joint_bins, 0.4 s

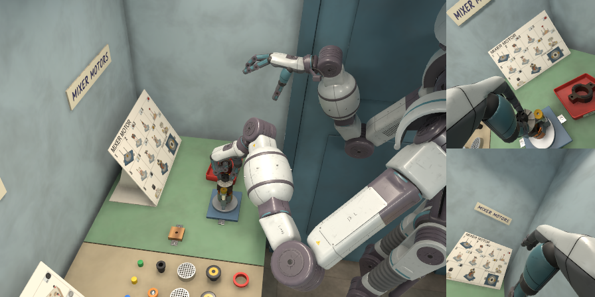R joints 38 6 -23 135 0 -88 24, 627 -8 423, 54 21 -81, 82 9 57, 119, tips 21 -14 152, 30 130 154, 6 130 154. L joints 42 45 -40 119 23 -97 66, 625 245 162, -3 1 -100, -92 -39 2, 12, tips 23 -35 153, 23 -79 154, 9 -56 79. Torso joints 557. Base. Camera 86 1158 1156, 40 -66 -63, -85 -52 1

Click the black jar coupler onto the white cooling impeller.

128 128 128 128 128 128 128 255 128 128 128 128 128 128 128 128 128 128 128 128 128 128 128 128 31 127 140 130 126 118 130 128 128 128 128 128 128 128
